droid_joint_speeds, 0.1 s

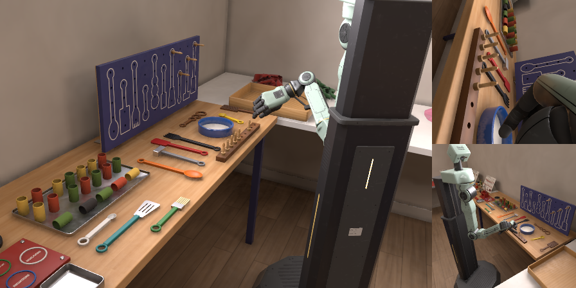R joints -10 -6 129 56 -97 -102, 407 246 104, 47 43 -77, -52 84 15, 12, tips 19 34 149, 20 79 150, 8 53 90, -13 48 80. Torso joints 638. Base. Camera -1281 648 744, 90 -11 -42, -10 -99 5

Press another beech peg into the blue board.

[-0.25, 0.18, 0.12, -0.49, 0.03, 1.45, 0.89, 0.000, 0.000, 0.000, 0.000, 0.000, 0.000, 0.000, 0.000, 0.000, 0.000, 0.000, 0.000, 0.000, 0.000, 0.000, 0.00]
